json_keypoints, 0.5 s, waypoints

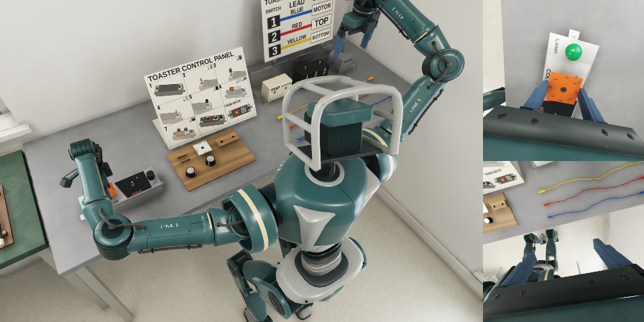R 336 -344 431, 0 0 -100, 0 -100 0, 110. L 449 519 90, 1 0 -100, 100 2 1, 57. Base. Camera -277 458 1016, 52 -34 -78, -51 -86 4
{"right": {"points": [335.7, -343.9, 550.9, 335.8, -278.9, 430.9, 335.7, -408.9, 430.9]}, "left": {"points": [448.1, 518.7, 210.0, 487.6, 519.8, 90.3, 410.2, 517.9, 89.8]}, "base": [0.0, 0.0, 0.000]}

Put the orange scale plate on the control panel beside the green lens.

{"left": {"points": [448.2, 518.7, 198.6, 482.7, 519.6, 78.8, 415.3, 518.1, 78.4]}, "base": [-0.1, 0.1, 0.000]}
